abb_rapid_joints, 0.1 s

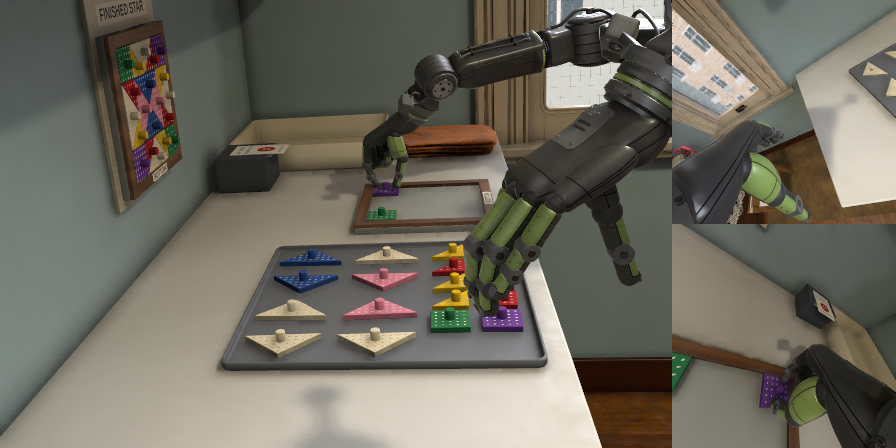R joints 76 83 -85 87 62 -54 48, 482 -579 795, 0 0 -100, 83 -55 0, 15, tips 15 26 124, 15 68 125, 7 44 68, -10 41 61, -22 40 55. L joints 69 59 -38 108 65 -96 35, 498 315 971, 0 0 -100, -100 0 0, 96, tips 15 12 123, 21 -106 124, 4 -106 125, -13 -107 122, -28 -104 102. Torso joints 288. Base. Camera 709 846 1223, -8 -94 -33, -99 11 -8
T_ROB_R: MoveAbsJ [76.3,83.2,-84.7,86.9,62.0,-54.1,47.9], vmax, fine, tool0;
T_ROB_R: g_MoveTo 15.0;
T_ROB_R: Set_thumb [14.7,25.8,124.2];
T_ROB_R: Set_index [15.0,67.7,125.3];
T_ROB_R: Set_middle [6.8,43.9,68.2];
T_ROB_R: Set_ring [-9.7,40.6,61.4];
T_ROB_R: Set_little [-21.8,40.5,55.3];
T_ROB_L: MoveAbsJ [68.6,58.8,-37.6,108.5,64.6,-96.5,35.1], vmax, fine, tool0;
T_ROB_L: g_MoveTo 96.0;
T_ROB_L: Set_thumb [15.0,12.0,123.1];
T_ROB_L: Set_index [21.1,-105.6,124.2];
T_ROB_L: Set_middle [4.0,-106.2,125.3];
T_ROB_L: Set_ring [-12.6,-106.9,121.5];
T_ROB_L: Set_little [-28.1,-104.4,102.2];
Set_torso [288.3];
Set_base [0.0,0.0,0.0];

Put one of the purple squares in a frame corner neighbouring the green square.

T_ROB_R: MoveAbsJ [76.5,83.3,-84.5,87.2,62.1,-54.5,47.8], vmax, fine, tool0;
T_ROB_R: g_MoveTo 15.3;
T_ROB_R: Set_thumb [14.8,25.8,124.8];
T_ROB_R: Set_index [14.9,67.6,125.9];
T_ROB_R: Set_middle [5.8,44.9,71.6];
T_ROB_R: Set_ring [-9.7,41.0,63.3];
T_ROB_R: Set_little [-21.7,40.5,57.1];
